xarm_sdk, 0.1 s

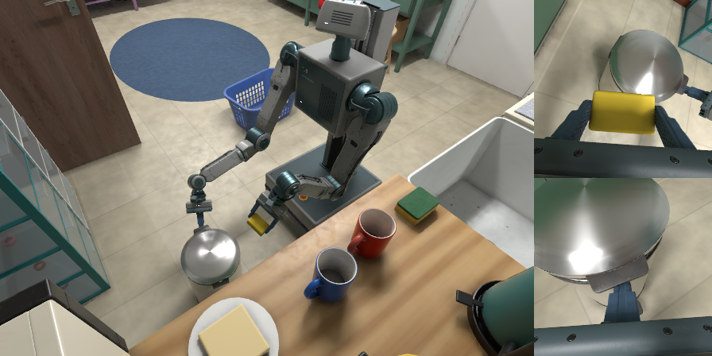R 738 -33 362, 32 60 -73, 88 -48 0, 0. L 577 205 552, 55 -9 -83, 22 -95 24, 79. Camera 939 760 1548, -39 -54 -74, -81 58 0
right.set_servo_cartesian([738.3, -32.6, 362.3, 179.9, -42.7, 61.5])
right.set_gripper_position(0)
left.set_servo_cartesian([577.3, 204.9, 551.7, 163.5, -30.2, 21.4])
left.set_gripper_position(611)

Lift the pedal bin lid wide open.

right.set_servo_cartesian([740.6, -25.2, 403.7, 180.0, -42.7, 62.5])
left.set_servo_cartesian([577.3, 204.6, 551.9, 163.5, -30.2, 21.4])
left.set_gripper_position(535)
